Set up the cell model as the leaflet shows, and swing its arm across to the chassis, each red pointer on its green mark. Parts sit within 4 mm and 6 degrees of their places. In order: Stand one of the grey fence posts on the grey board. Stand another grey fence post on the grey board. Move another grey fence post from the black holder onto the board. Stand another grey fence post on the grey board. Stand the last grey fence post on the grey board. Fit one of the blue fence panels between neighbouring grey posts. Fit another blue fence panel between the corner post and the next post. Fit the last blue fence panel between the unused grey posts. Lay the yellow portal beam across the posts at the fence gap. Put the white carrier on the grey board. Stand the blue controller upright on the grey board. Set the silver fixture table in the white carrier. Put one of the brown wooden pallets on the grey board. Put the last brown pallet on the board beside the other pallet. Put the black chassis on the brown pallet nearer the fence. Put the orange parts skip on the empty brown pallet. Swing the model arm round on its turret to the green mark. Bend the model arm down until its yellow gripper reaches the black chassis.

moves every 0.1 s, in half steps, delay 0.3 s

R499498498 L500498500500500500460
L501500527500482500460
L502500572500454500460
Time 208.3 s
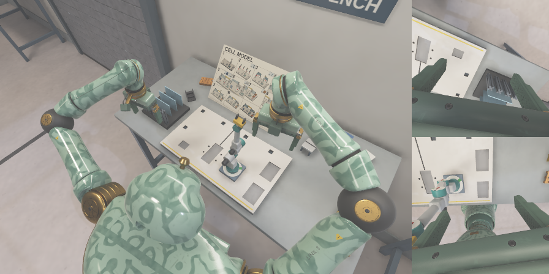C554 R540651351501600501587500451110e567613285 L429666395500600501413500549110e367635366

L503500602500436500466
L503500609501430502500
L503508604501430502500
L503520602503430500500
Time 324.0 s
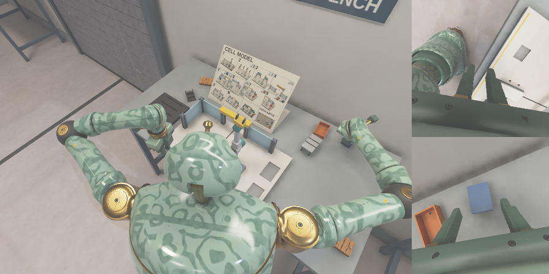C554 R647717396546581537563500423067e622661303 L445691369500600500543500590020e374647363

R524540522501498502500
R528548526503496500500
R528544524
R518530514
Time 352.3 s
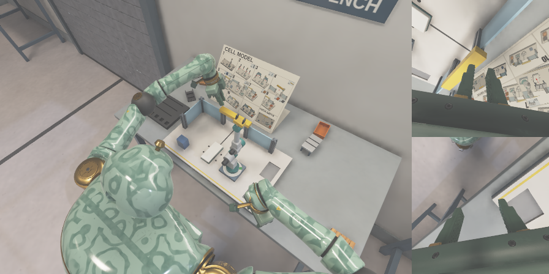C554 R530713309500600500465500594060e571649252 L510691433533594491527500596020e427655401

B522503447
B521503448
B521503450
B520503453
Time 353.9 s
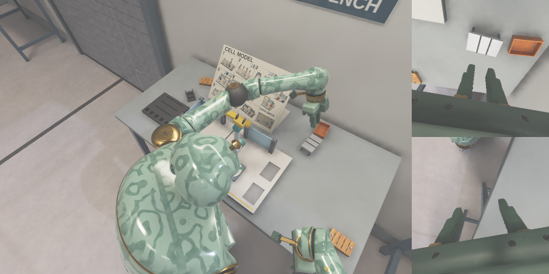C554 R557713277500600500516500599060e564649205 L602691394524594476571500570020e516655408

hold
hold
hold
hold
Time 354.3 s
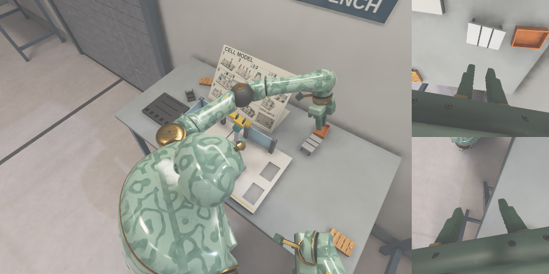C554 R558713275500600500519500598060e563649203 L605691391523594475573500568020e521655407

L489532519500498500540
L479568534500496500540
L484588528500496500540
L491592512500498500540
L496574501500498500540
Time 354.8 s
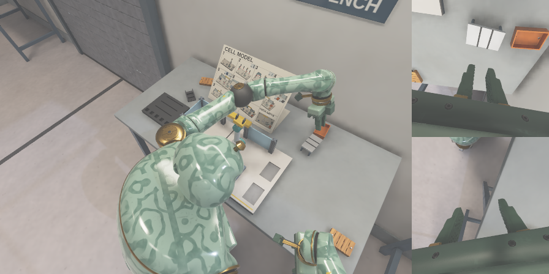C554 R558713275500600500519500598060e563649203 L605692392524594475573500568020e520656408

L497548500500498500518
L498522501
hold
hold
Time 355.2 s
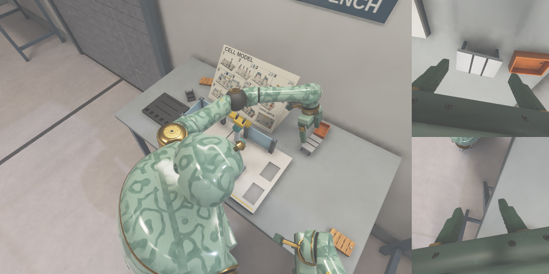C554 R558713275500600500519500598060e563649203 L602713397524594476571500570102e517667412

L499498498
L502500496
L514502479500504500500
L526506465502506499500
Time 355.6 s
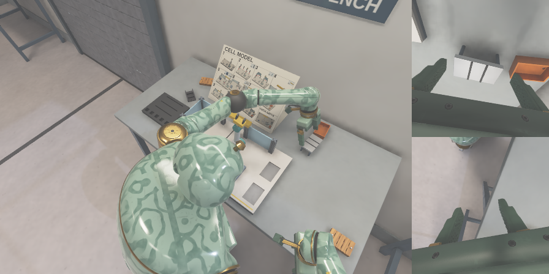C554 R558713275500600500518500598060e563649203 L602716397524594476571500571110e516668412

L519516475
L504526492
L497522500499500498500
L498516501499500498470
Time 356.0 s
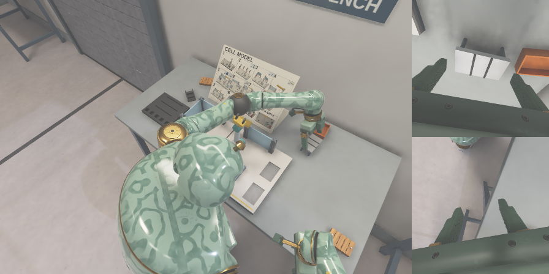C554 R558713275500600500519500598060e563649203 L606717392524594476573500569110e520669408

L500510500
L499504498
hold
L500502500
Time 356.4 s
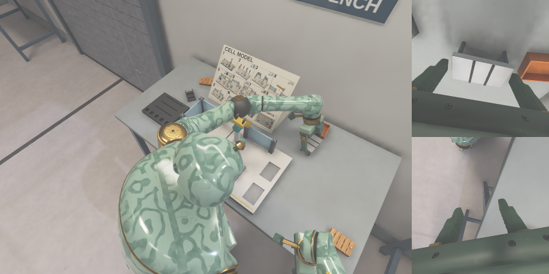C554 R558713275500600500518500598060e563649203 L606722392524594475573499569092e520671407

hold
hold
hold
hold
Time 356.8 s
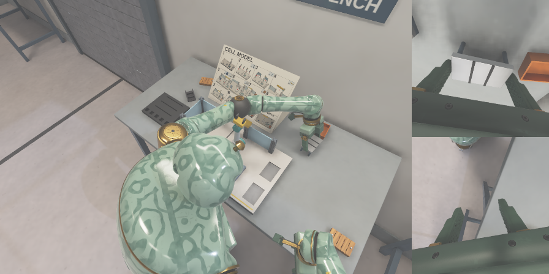C554 R558713275500600500518500598060e563649203 L606722392524594475573499569091e520672407

L498452501502508503500
L497402500506518505500
L496376498506524505500e522424476
L490372500508526507500e523420467
L470378503508526507500e507430489
L445392507509528505500e478444524
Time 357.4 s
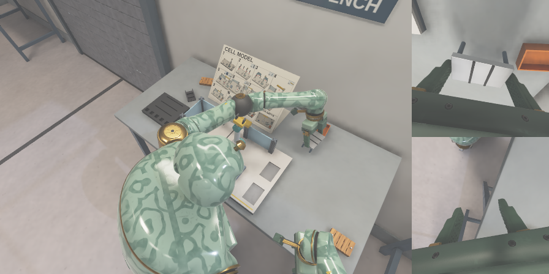C554 R558713275500600500518500598060e563649203 L606712392521595476577499564091e522666406

L411426513509528505500e449466565
L383460515509528505500
L372484518508528507500
L369492518509528508500
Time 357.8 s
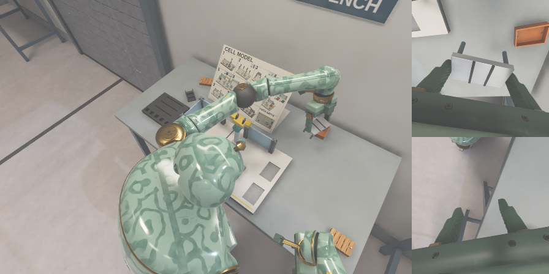C554 R558713275500600500518500598060e563649203 L599687393513597479588499547091e522651405

L368496516511528507500
L368498516509528505500
L369498518509528505500
L369498518509528505500
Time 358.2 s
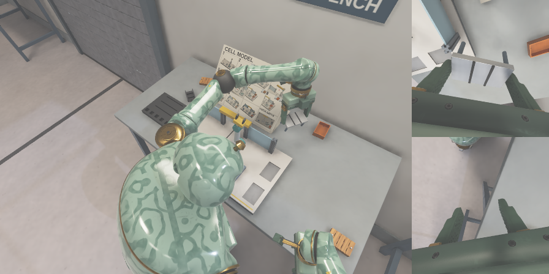C554 R558713275500600500518500598060e563649203 L573682396506599485596498528091e503650424

L369498518509528505500
L374498517510526503500
L390498515510524503500
L413498512507518502500
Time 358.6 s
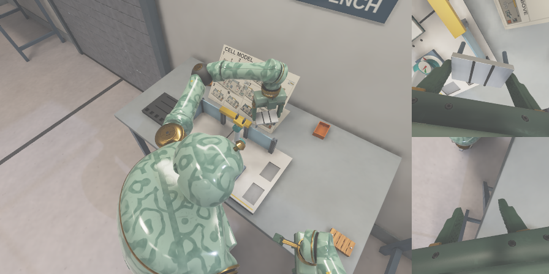C554 R558713275500600500518500598060e563649203 L545682400502600493600498507091e481650434

L452498507504510502500
L484498502
hold
L499500498
